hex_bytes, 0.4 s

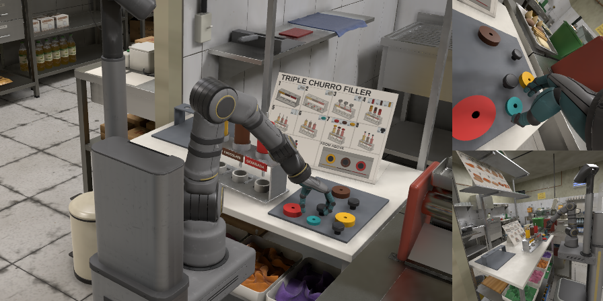R 276 842 1487, 0 100 0, 100 0 -2, 49, tips 12 8 105, 20 70 105, 6 70 106. Base. Camera 890, 1 41 91, 100 -3 0

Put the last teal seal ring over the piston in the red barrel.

80180680C80080080063E800800800800800800800800800800800800
